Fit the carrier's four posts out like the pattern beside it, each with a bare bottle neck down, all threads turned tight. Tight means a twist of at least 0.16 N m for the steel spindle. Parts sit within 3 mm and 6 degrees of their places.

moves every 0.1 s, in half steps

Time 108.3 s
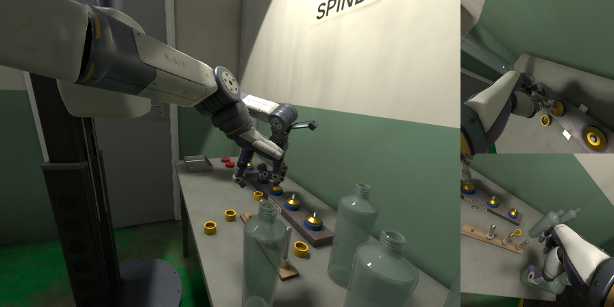C518 R517552355500600500599500514040t515510616i515585616m506544574r490541566l479539559e441486289 L552569447503600505486505401006t514465624i523440625m506446625r490457556l478458551e486508474

L500494500
hold
hold
L500504500494500502500
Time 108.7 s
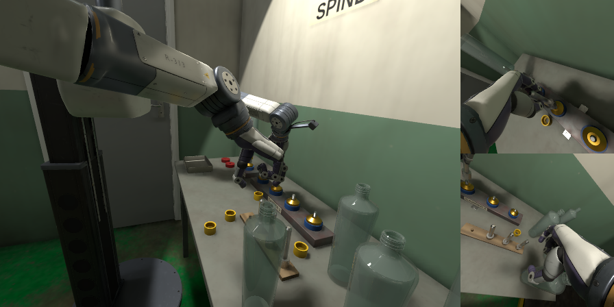C518 R517552355500600500599500514040t515510616i515585616m506544574r490541566l479539559e441486288 L552569447503600505486505401006t514465624i523440625m506447625r490457556l478458551e486507474

L502510502488500502500
L502516502
L500518502
L498518498
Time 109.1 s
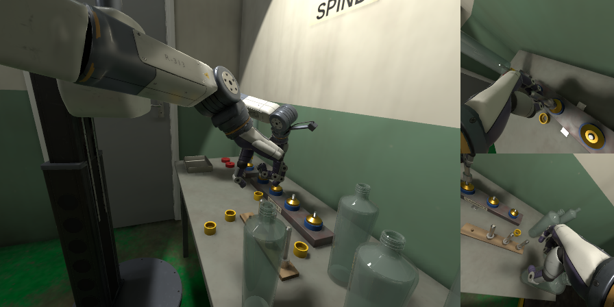C518 R517552356500600500599500514040t515510616i515585616m506544574r490541566l479539559e441486288 L552572447502600499486500401006t515465624i523440625m506447625r490457556l478458551e486509476

L500518498
L500514498500500500500
L500512500
hold
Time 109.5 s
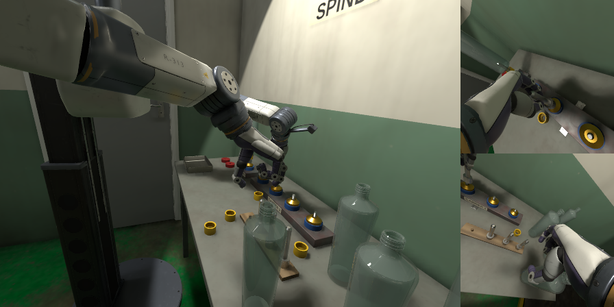C518 R517552355500600500599500514040t515510616i515585616m506544574r490541566l479539559e441486289 L552574446502600499485500401006t514465624i523441625m506447625r490457556l478458551e486510474

Li499509498m500499501
hold
hold
Rt500499500i500501501m500500501 Li499511496m500500499
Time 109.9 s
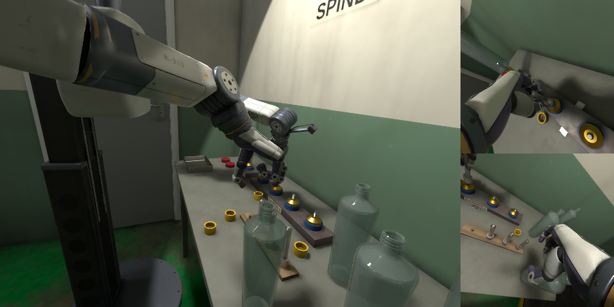C518 R517552355500600500599500514040t515510616i515585616m506544574r490541566l479539559e441486289 L552574446502600499485500401006t515465624i523440626m506446626r490457556l478458551e486510474

Rt501495504i501506505m499501511 Lt503490497i499510496m500504497
Rt503488507i504513508m499514534
Rt500482507i505515507m499537547
Rt497485504i506511504m501558539
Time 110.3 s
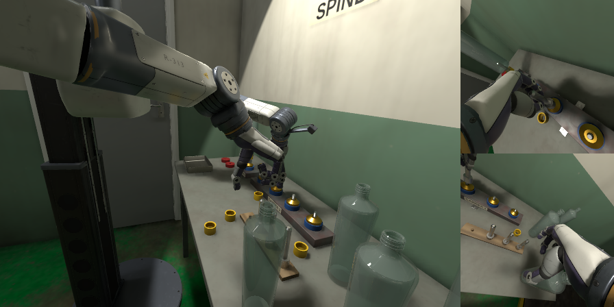C518 R517552355500600500599500514073t516495623i519600625m505564616r490541566l479539559e441486289 L552574446502600499485500401005t515465624i524441625m506449623r490457556l478458551e486510474

Rt500491501i505504501m501545518
Rt500496499i504504499m501527502
Ri502503499m501512499
hold
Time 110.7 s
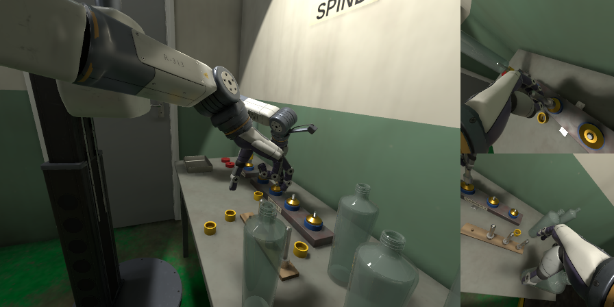C518 R517552355500600500599500514096t516489623i524606624m506604625r490541566l479539559e441486289 L552574446502600499486500401005t515465624i524441625m506449623r490457556l478458551e486510474

hold
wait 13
Lt504490497
hold
hold
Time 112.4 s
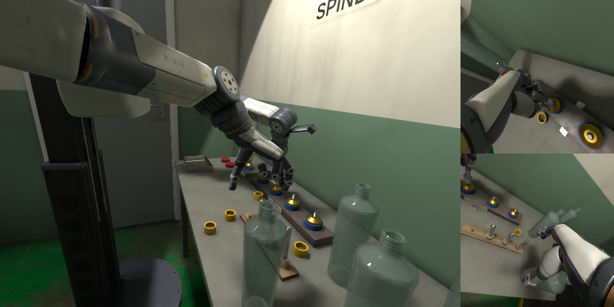C518 R517552355500600500599500514096t515488622i524606624m507606625r490541566l479539559e441486289 L552574446502600499485500401005t516465624i524441625m506449623r490457556l478458551e486510474

hold
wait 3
R502486500t500504502i500497501m500498500
R504472500500502500500t500519502i500484501m500488500
R512476502500506500500t500518502
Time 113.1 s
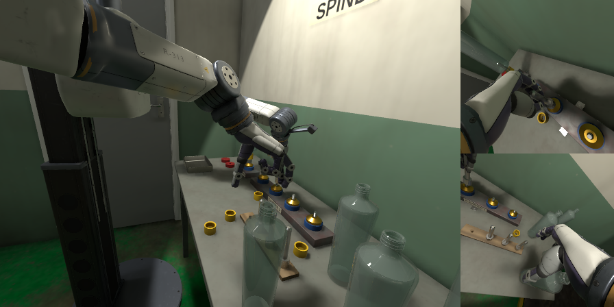C518 R517549355500600500599500513084t515498625i524596626m507599625r490541566l479539559e441486288 L552574446502600499485500401005t516465624i524441625m506450623r490457556l478458551e486510474

R522496502500512500500t500512500i500488500m500488500
R540522505500520498500t500508499i500489500m500488500
R556538505500528496500t500511499i500488500m500488500
R568550507500534496500t500514500i500488500m500488500
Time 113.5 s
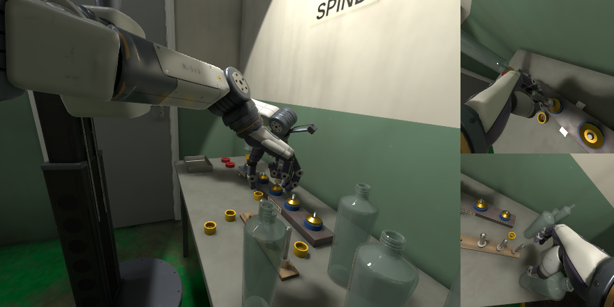C518 R525553356502600500600498500056t515512624i524581625m507585625r490541566l479539559e447492291 L552574446502600499485500401005t516465624i524441625m506450623r490457556l478458551e486510474

R570552505500536496500t500512500i500488500m500488500
R562544505500532498500t500509500i500495500m500488500
R548538505500524498500t500502500i500495500m500495500e541542529
R532536503500516498500t500502500i500496500m500495500
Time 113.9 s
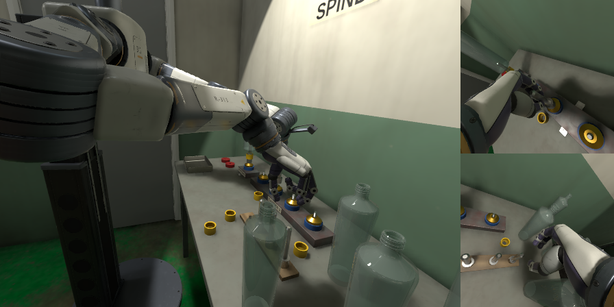C518 R536561357503600500598497481036t515522624i524573625m507573625r490541566l479539559e457504297 L552574446502600499485500401005t516465624i524441625m506450623r490457556l478458551e486510474

R520544502498510498500i500498500m500498500
R512564500498506498500t501511498i499494499m500493498r500500498l500500499
R508584502500504498500t500504499i500497499m500497499r500500499l501500500
R504598500t501512497i499493498m500494498r500500497l500500498
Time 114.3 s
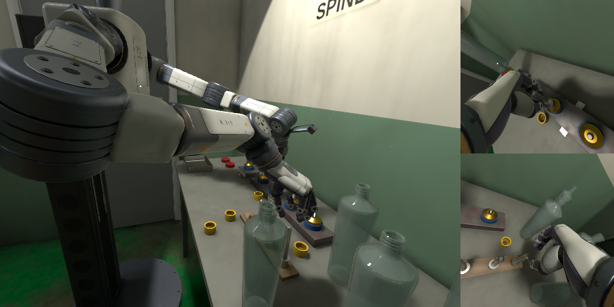C518 R538574357504600499597496477024t516528623i523567625m507568624r490541565l479539559e459510300 L552574446502600499485500401005t516465624i524441625m506450623r490457556l478458551e486510474

R502600500t499496501i501502501m500502501r500500501l500500501
R500588500l500500501
R500570500
R500538500
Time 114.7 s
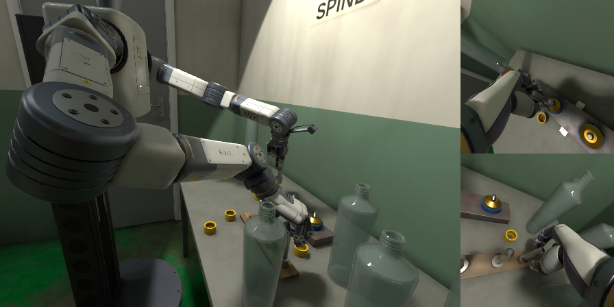C518 R538589357504600500597496477030t515525624i524569626m507570625r490541566l478539560e459517303 L552574446502600499485500401005t516465624i524441625m506450623r490457556l478458551e486510474

R500516502
Rt500499500
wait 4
R502500500
hold
hold
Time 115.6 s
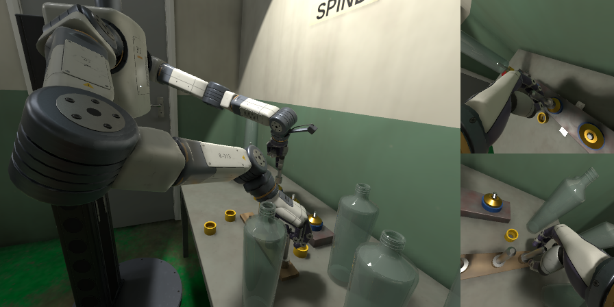C518 R538590357504600500597496477031t515524624i524569626m507570625r490541566l479539560e459518304 L552574446502600499485500401005t516465624i524441625m506450623r490457556l478458551e486510474

R502502500t500505500i500494500m500495500
hold
Ri500493499m500495500
Rt500504500i500493499m500495500
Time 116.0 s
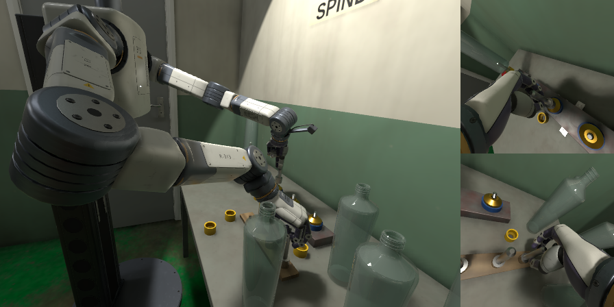C518 R538590357504600500597496477020t515529624i524563625m507565625r490541566l479539560e459518304 L552574446502600499485500401005t516465624i524441625m506450623r490457556l478458551e486510474

Rt500504500i500494500m500495500
Rm500495500
Rt500504500i499495500m500495500
Rt500499500i499494500m500495500
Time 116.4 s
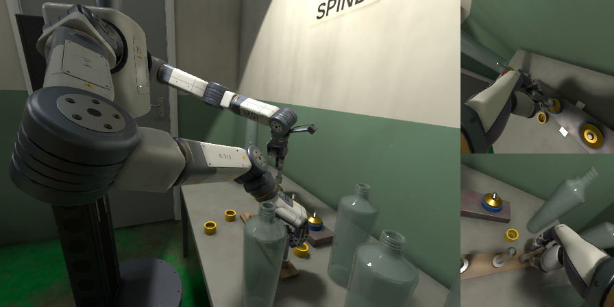C518 R538590357504600500597496477012t515532624i524558626m507559625r490541566l479539560e459518304 L552574446502600499485500401005t516465624i524441625m506450623r490457556l478458551e486510474

Ri500494500m500495500
Rt500503499i500499499m500499499
Rt501509498i499499499m500499499r500500499l500500499
Rt502514496i499498498m499498498r500500497l501500497
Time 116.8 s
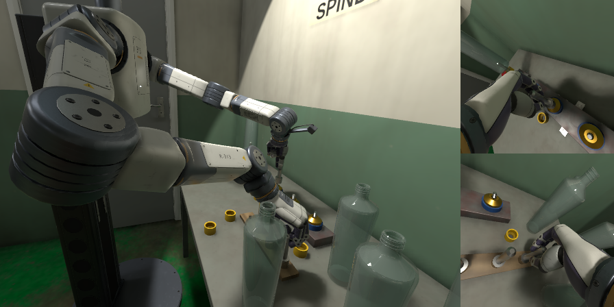C518 R538590357504600500597496477009t515532624i524556626m507558625r490541566l478539559e459518304 L552574446502600499485500401005t516465624i524441625m506450623r490457556l478458551e486510474

R502498500t501513497i499495498m499496498
R502482500498500500500i499494498m499495498r500500497
R502462500r500500497l501501497e504478492
R504440502500498500500t501510497
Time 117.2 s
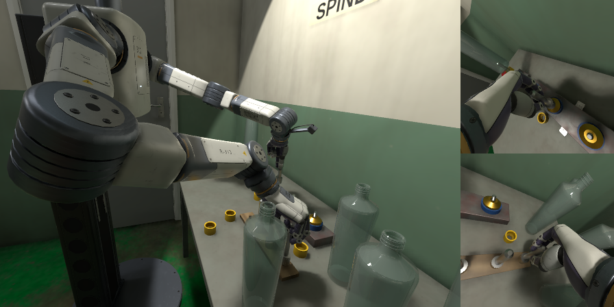C518 R538586357504600499597496477008t515534624i524556626m506558625r490541562l479540555e459517303 L553574446502600499486500401005t516465624i524441625m506450623r490457556l478458551e486510474

R504432504500494500500i498493497r500500497
R508444510500488500500r500500497l500500498
R514464514500482500500
R520482518500476502500r500501497l500500498
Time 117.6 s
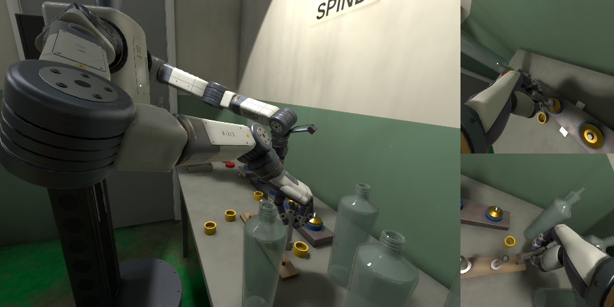C518 R540577359504600499599496485008t515534624i524556625m506557625r490540559l479540553e459512302 L552574446502600499485500401005t516465624i524441625m506450623r490457556l478458551e486510474

R524488522500468500500
R529486531500458500500
R535484539500448500500r500501498l500501499
R543480547502440500500
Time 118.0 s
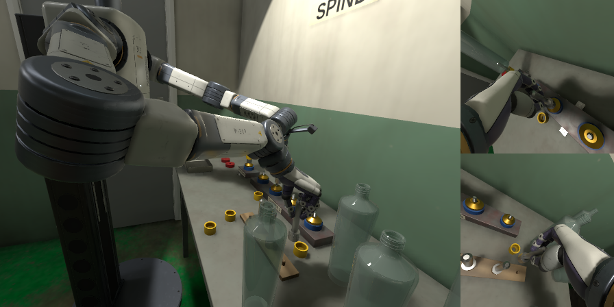C518 R545574365504600500599496513008t515534624i524556625m506557625r490542557l479540552e462511303 L552574446502600499485500401005t516465624i524441625m506450623r490457556l478458551e486510474

R547482551502434502500
R549480553500430500500
R549480553500430500500
R551478553500430500500
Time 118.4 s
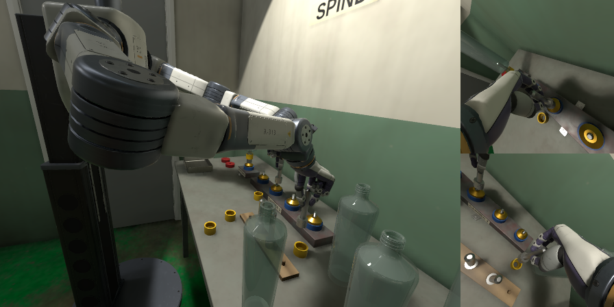C518 R553572374502600502587497550008t515534624i524556625m506557625r490542556l478541551e470509307 L552574446502600499485500401005t516465624i524441625m506450623r490457556l478458551e486510474

R551478553500430500500
R549478553500428500500
R549478551502430500500
R547478549502432500500
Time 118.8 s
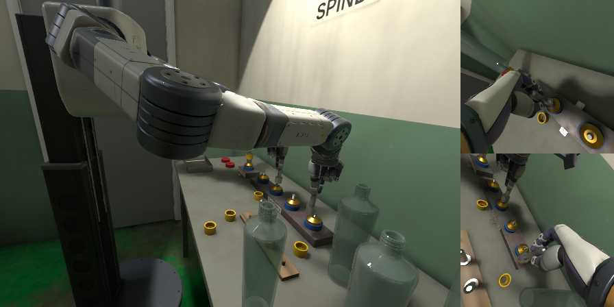C518 R564567385501600503552497585008t515534624i524556625m506557625r490542556l478541551e482510319 L552574446502600499485500401005t516465624i524441625m506450623r490457556l478458551e486510474

R541480547502440498500
R533486539500450498500
R525488530500462498500
R520498520500472500500
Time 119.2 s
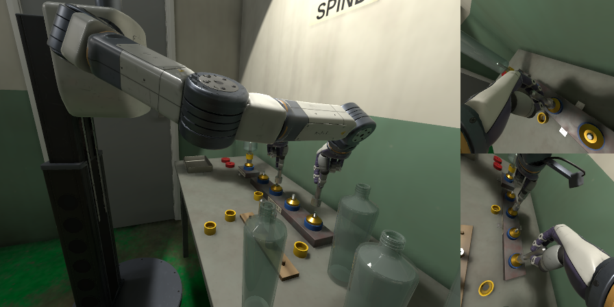C518 R570565392500600504524496597008t515534624i524556625m506557625r490542556l478541551e492510333 L553574447502600499485500401005t516465624i524441625m506450623r490457556l478458551e486510474

R516506516500478500500
R510524510500486500500
R506536506498492500500
R502532502
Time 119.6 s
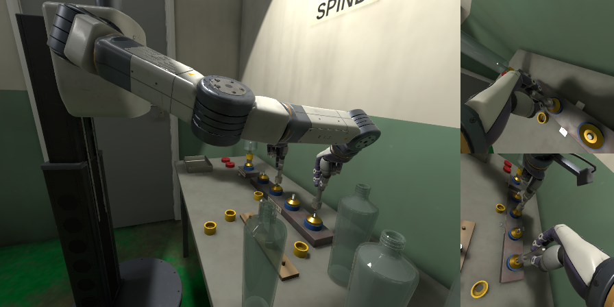C518 R571569393500600503515497599008t515534624i524556625m506557625r490542556l478541551e495511341 L552574446502600499485500401005t516465624i524441625m506450623r490457556l478458551e486510474

hold
hold
hold
R498502498500500498500
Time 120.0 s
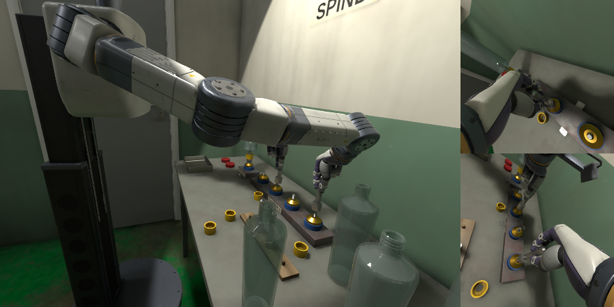C518 R571570393500600503515497599008t515534624i524556625m506557625r490542556l478541551e495512342 L552574446502600499485500401005t516465624i524441625m506450623r490457556l478458551e486510474

R496504498
R496508498e498498490
R500508500
R502512498
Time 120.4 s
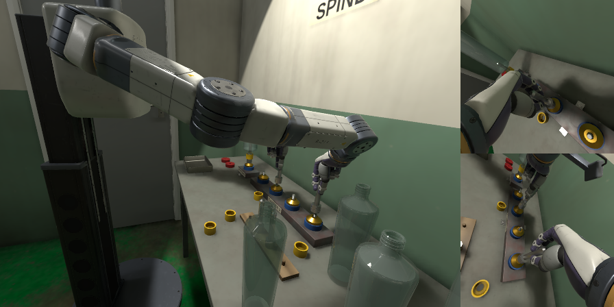C518 R571572393501600503515497599008t515534624i524556625m506557625r490542556l478541551e495512341 L552574446502600499485500401005t516465624i524441625m506450623r490457556l478458551e486510474

R502516500
R500518500
R500518502
R500512500t500510497r499501500l500501500
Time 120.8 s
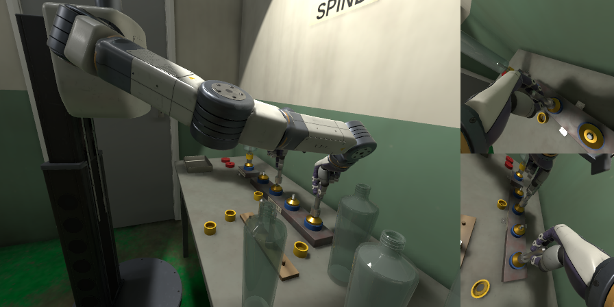C518 R571575393501600503515497599008t515534624i524556625m506557625r490542556l478541551e495513342 L552574446502600499485500401005t516465624i524441625m506450623r490457556l478458551e486510474

hold
hold
hold
R502502498500528500500t501515495i498492497m500493497 L500508504506528502500t504486496i497512496m500502499
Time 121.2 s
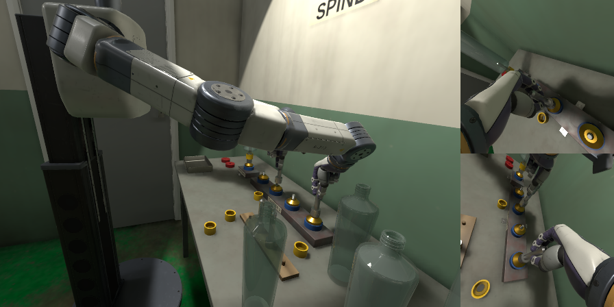C518 R571575393501600503515497599008t515534624i524555625m506557625r490543556l478542551e495513342 L552574446502600499485500401005t516465624i524441625m506450623r490457556l478458551e486510474

R502502496502554498500t501516495i498491497 L500508506512554502500t504485496m499503499
R500500496502574498500 L498508508512574502500t504485495e503498580
R500500498502578498500 L498508504506578502500t502486495i498513495e502492586
R500502498502578500500 L498508504502578502500e498490592
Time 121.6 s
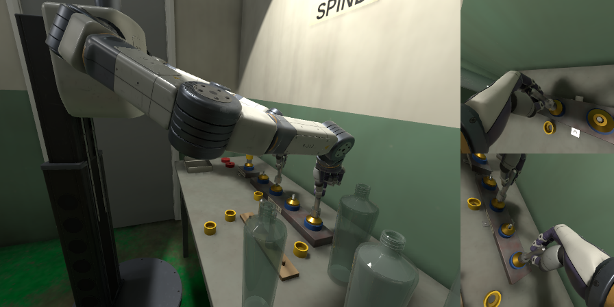C518 R571575393503600503557496582007t514535624i524555626m506557625r490543556l478542551e489514331 L552574447503600504443505418003t516464624i524440626m505452622r490457556l478458551e486509486

R500502500502578500500i497490496m500491496e481494466 L498508504500578502500e494490588
R500502500500576500500 L500500502500578500500e492486586
R500502500500576500500 L500496500500576500500
R500502500500580500500 L498498500500578500500
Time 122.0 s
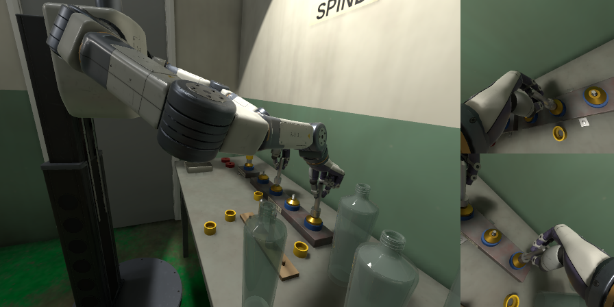C518 R571575393504600502589496546007t513535624i523555625m506557625r490543556l478542551e486514326 L552575448504600503411505455002t515464624i525440626m505453622r490457556l478458551e485507502

R500500500500590500500 L498498502498588500500e482474584
R500500500500602500500 L498500502498600500500
R500500500500606498500 L500496502498604500500
R500500500498602498500 L500498502500600500500e489458552
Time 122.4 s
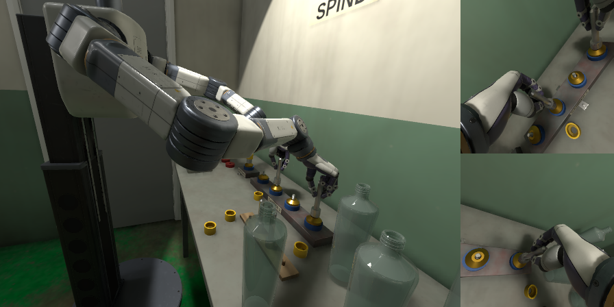C518 R571575393505600500600495492007t513535624i523555625m506557625r490543556l478542551e487520333 L552575448504600500400504509002t515464624i525440626m505453622r490457556l478458551e481503516

R500500500498594500500t504515495 L500498502500594500500t505487496i497514495e499438532
R500500500500580500500 L502496502498580500500
R500500500500566500500 L502496502498564500500
R500500500500554500500 L502494502498552500500
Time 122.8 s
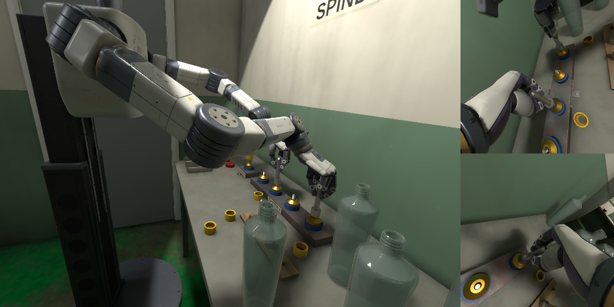C518 R571575393504600497579495439007t514534624i523555625m506557625r490543556l478542551e491524347 L552575448504600498421504561002t515464624i525440626m505453622r490457556l478458551e481493520

R500500500498550500500 L502496500500548500500
R498500500500550500500 L504496500500550500500
R500500500500556500500e519492564 L502498498500556500500e486572498
R500500500500564502500 L500498500500566500500e482592486
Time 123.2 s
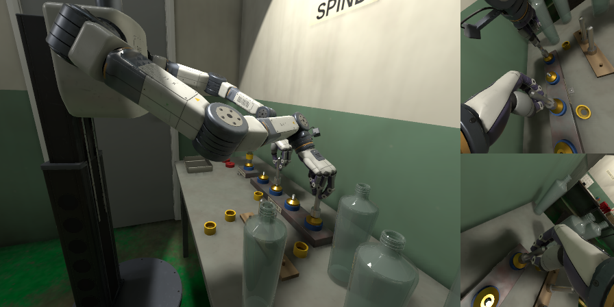C518 R571576393503600496553495416007t514534624i523555625m506557625r490543556l478542551e494524358 L553575448503600497446504584002t516464624i525440626m505453622r490457556l478458551e481498520

R500500500498570502500 L500498502500572500500e487592464
R500500500500572500500 L500500502500574500500
R500498500500568500500 L500500500498570500500
R500498500500560500500 L500498498498560498500
